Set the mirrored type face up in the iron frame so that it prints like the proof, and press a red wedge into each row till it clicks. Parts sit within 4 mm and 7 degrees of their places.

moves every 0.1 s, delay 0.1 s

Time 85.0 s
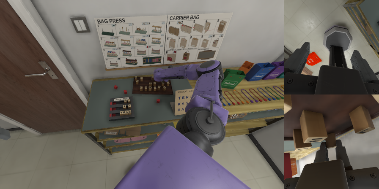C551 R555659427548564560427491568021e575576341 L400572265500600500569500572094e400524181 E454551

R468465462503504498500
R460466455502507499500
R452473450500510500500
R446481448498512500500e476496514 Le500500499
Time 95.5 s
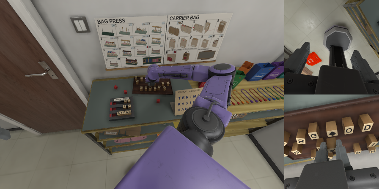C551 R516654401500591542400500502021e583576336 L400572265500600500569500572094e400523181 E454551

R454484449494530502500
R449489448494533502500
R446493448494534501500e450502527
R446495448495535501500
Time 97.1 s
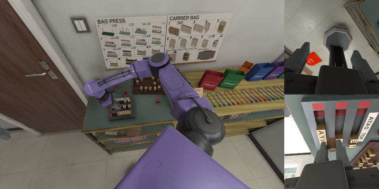C551 R458649342540591508478501598021e514572347 L400573265500600500569500572094e401523181 E454551

hold
hold
hold
hold
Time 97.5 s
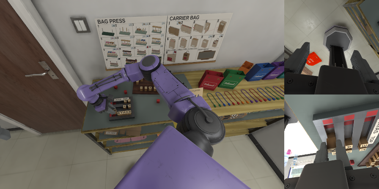C551 R454651338542591505487500599021e509573346 L400573265500600500569500572094e401523181 E454551

hold
R500504500
R500509500
R500514500
R500516500
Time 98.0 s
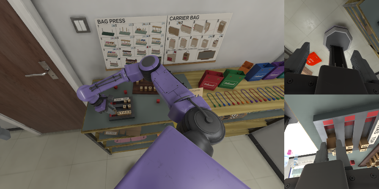C551 R454653338542591505488500599021e509574345 L400573265500600500569500572094e400523181 E454551

R500515500
R500514500
R500512499
R500511500
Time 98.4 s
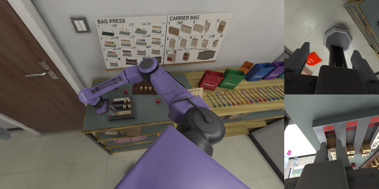C551 R454657338542591505488500599021e508576345 L400573265500600500569500572094e400523181 E454551

R501508500
R502506500
R503504500
hold
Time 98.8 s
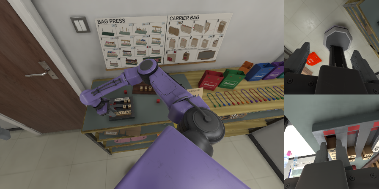C551 R454660338542591505487500599021e508577345 L400573265500600500569500572094e400523181 E454551

hold
R501501500
hold
hold
R501501500500500500510
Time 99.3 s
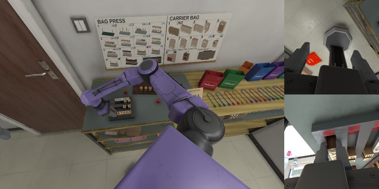C551 R454660338542591505487500599021e508577345 L400573265500600500569500572094e400523181 E454551

R501501500500500500508
hold
hold
R500494500e502500501
R500485500e504495502
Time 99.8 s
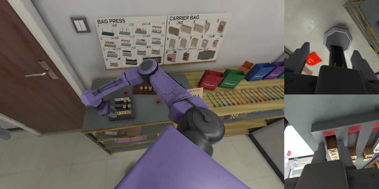C551 R455660338542591505487500599029e508577345 L400573265500600500569500572094e400523181 E454551

R506476504500501501500
R517470512501503503500
R532473523501505505500
R545480533502508507500e561486517
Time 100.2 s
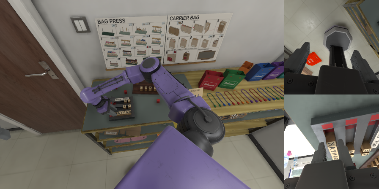C551 R457654340540591505489499599029e515573348 L400573265500600500569500572094e401523181 E454551

R554488541502509508500e572493515
R558495545502510509500e579501510 Le500501500
R560499547502510509500e581503504
R560502548502511509500e578505498
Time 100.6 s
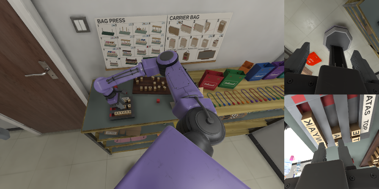C551 R472649351533594504498497600029e537571351 L400572265500600500569500572094e400523181 E454551

R561504548502511509500e574507493
R560504548502511509500
R561505548502511509500
R561504549502511509500
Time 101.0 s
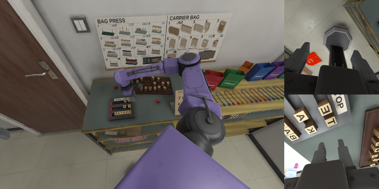C551 R490651366523597502510495599029e559573349 L400572265500600500569500572094e400523181 E454551

R561504548502511510500
R561503548501511510500
R561504548501511510500
R561505548500511509500
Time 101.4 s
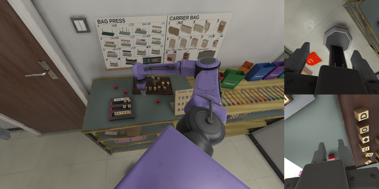C551 R508652380513599501521496598029e574574342 L400573265500600500569500572094e400524181 E454551

R559507546500511508500
R554510542500510508500
R546511536500508507500
R538512529500507506500
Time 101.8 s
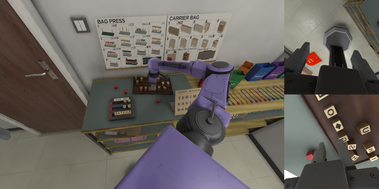C551 R525654394504600500532499595029e581575337 L400573265500600500569500572094e400524181 E454551

R527510521
R516507512
hold
hold
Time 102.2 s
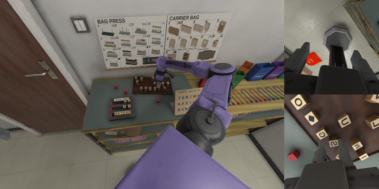C551 R534657400500600500537500593029e582576337 L400573265500600500569500572094e400524181 E454551

hold
hold
R500504499
R499508499
R499512499
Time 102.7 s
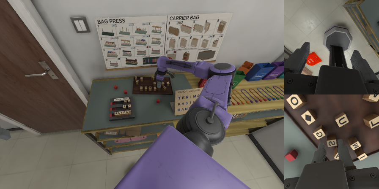C551 R534658400500600500537500593029e582576337 L400573265500600500569500572094e400524181 E454551

R499514500
R500513500
R500512500
hold
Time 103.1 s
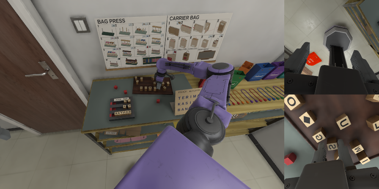C551 R534662400500600500537500593029e580576338 L400573265500600500569500572094e400524181 E454551

hold
hold
hold
R500500500500500500471
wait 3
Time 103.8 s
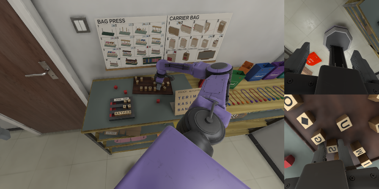C551 R534663400500600500537500593029e580576338 L400573265500600500569500572094e400524181 E454551

hold
hold
R500498499
R500490499
R499479499
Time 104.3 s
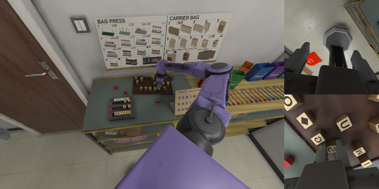C551 R534663400500600500537500593021e580576338 L400573265500600500569500572094e400524181 E454551

R493468494
R485463487500499500500
R468471476500497500500
R454484467500495500500
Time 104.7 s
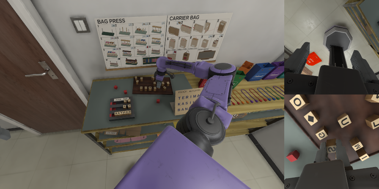C551 R532655398500600500537500593021e583575336 L400573265500600500569500572094e400523181 E454551

R443500461500494500500
R438512460500494500500
R440519462500495500500
R445523466499496501500e472503517 Le500500499
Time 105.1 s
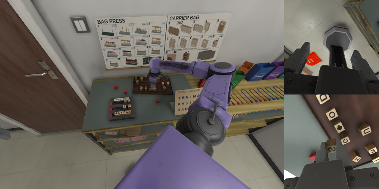C551 R515654387501600501531499595021e578575339 L400573265500600500569500572094e400523181 E454551

R455523472499496501500
R466521478
R478515486500498501500
hold
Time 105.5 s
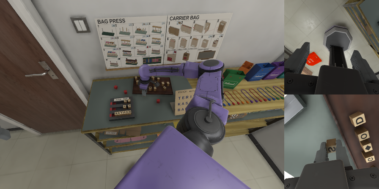C551 R502661379500600500528500596021e571576343 L400573265500600500569500572094e400524181 E454551

hold
hold
hold
hold
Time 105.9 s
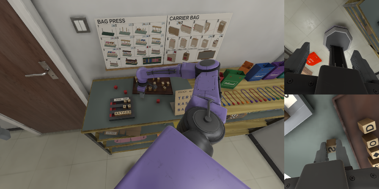C551 R500662378500600500527500596021e570576344 L400573265500600500569500572094e400524181 E454551

R499503500
R499507500
R499509500
R500509500
R500506500
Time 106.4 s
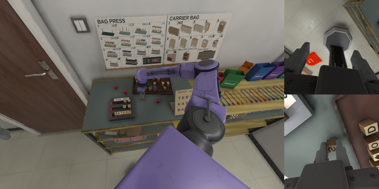C551 R500664378500600500527500596021e570577344 L400573265500600500569500572094e400524181 E454551

hold
hold
hold
hold
R500501500500500500510
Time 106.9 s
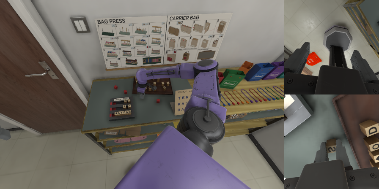C551 R500665378500600500527500596021e569577344 L400573265500600500569500572094e400524181 E454551

hold
R500501500
hold
R500494500
R500485500
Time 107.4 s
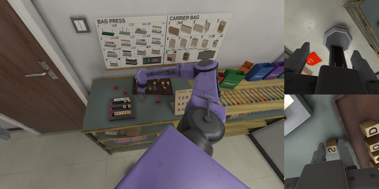C551 R500665378500600500527500596031e569577344 L400573265500600500569500572094e400523181 E454551

R498480500
R495481501
R495487501
hold
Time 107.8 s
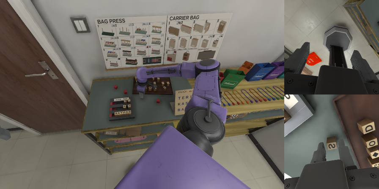C551 R499660378500600500527500596031e570576344 L400573265500600500569500572094e400524181 E454551

hold
hold
hold
R499504499
R499508499
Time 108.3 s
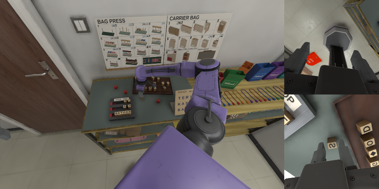C551 R498659378500600500527500596031e570575344 L400573265500600500569500572094e400524181 E454551

R499513499
R499515500
R500514500
R500512500
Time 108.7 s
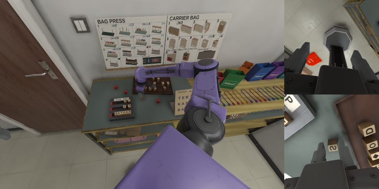C551 R498662378500600500527500596031e568576345 L400573265500600500569500572094e400524181 E454551

R500508500
hold
hold
hold
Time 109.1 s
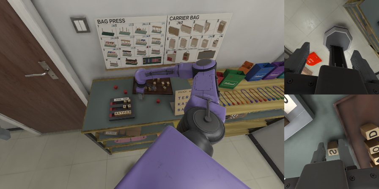C551 R498665378500600500527500596031e568576345 L400573265500600500569500572094e400524181 E454551

hold
R500500500500500500469
hold
hold
hold
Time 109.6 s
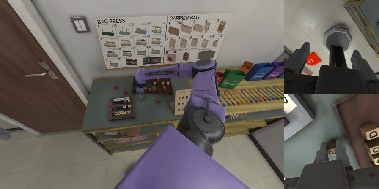C551 R498665378500600500527500596021e568576345 L400573265500600500569500572094e400524181 E454551

R499495499
R498487498
R491477493500497500500
R480471484500493500500
R467468474500489499500
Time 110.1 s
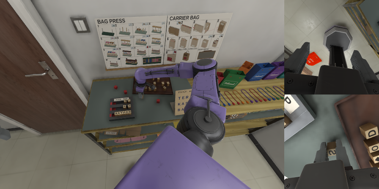C551 R497661377500600500526500596021e568575345 L400573265500600500569500572094e400523181 E454551

R455469464500485499500e478494510
R446471459500483499500e468494513
R441477455500481500500e461496513
R441485455499481500500e455497513
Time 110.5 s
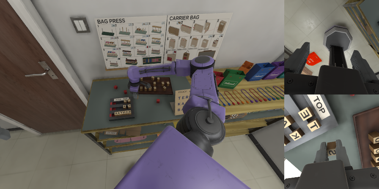C551 R484652367500600500512500599021e560573348 L400572265500600500569500572094e400523181 E454551

R444495457499482501500
R452503463499485501500
R461510470500488501500
R472511479500491500500
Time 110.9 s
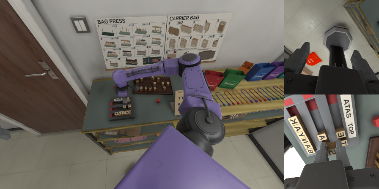C551 R467650355500600500494500600021e547573351 L400573265500600500569500572094e400524181 E454551

R484508487
hold
hold
hold
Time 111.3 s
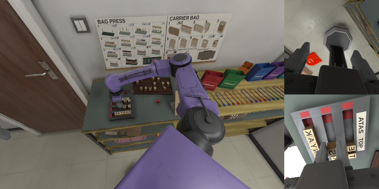C551 R462653351500600500488500599021e542574351 L400573265500600500569500572094e400524181 E454551

R500500500
hold
R499502500500500501500
R499507500
R499511500
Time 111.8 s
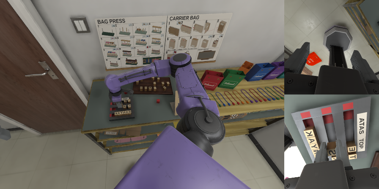C551 R462653351500600500488500599021e542574351 L400573265500600500569500572094e400524181 E454551

R500515500
R500515500
R500514500
R500512500
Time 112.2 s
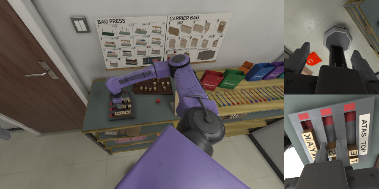C551 R462658351500600500488500599021e541575351 L400573265500600500569500572094e400524181 E454551

R500511500
R501510500e500506500
R503508500e504506499
R505505501 Le499501500
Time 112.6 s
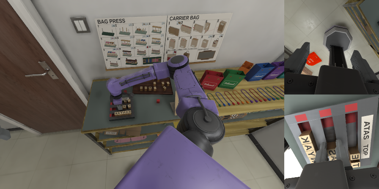C551 R462660351499600500487500599021e541577351 L400572265500600500569500572094e400523181 E454551

R507502501
R508501501
R508500501
R507500501
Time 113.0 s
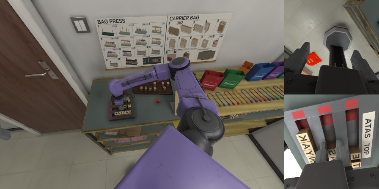C551 R464661351499600500488500599021e543578351 L400573265500600500569500572094e400524181 E454551

R507500501
R506500501
R505501500
R503501500
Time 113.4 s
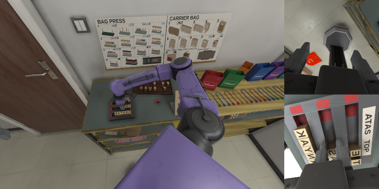C551 R466662352499600500488500599021e545578351 L400573265500600500569500572094e400524181 E454551

hold
hold
R500501500500500500513
hold
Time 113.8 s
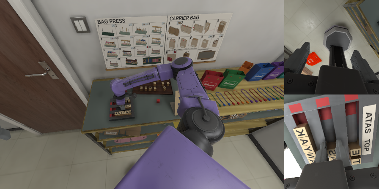C551 R466662351499600500488500599034e545578351 L400573265500600500569500572094e400524181 E454551

R500500500
hold
R500498500
R500490500
R502480501
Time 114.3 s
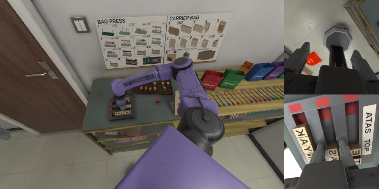C551 R466661351499600500488500599034e546578351 L400573265500600500569500572094e400524181 E454551

R513472506
R527468512501500500500
R543473523502500500500
R555481532503500500500
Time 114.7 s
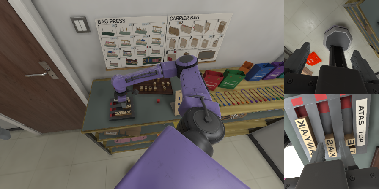C551 R472653354499600501487499599034e553574350 L400573265500600500569500572094e400524181 E454551

R562489539503500500500
R565495543504499500500
R565499545504499500500
R566501545504499500500
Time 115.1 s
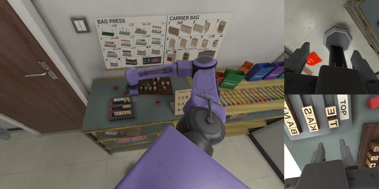C551 R490650366498600504487495599034e570574344 L400573265500600500569500572094e400524181 E454551

R566502546504500500500
R566502546504500500500
R566503546504500500500
R566503546504500500500
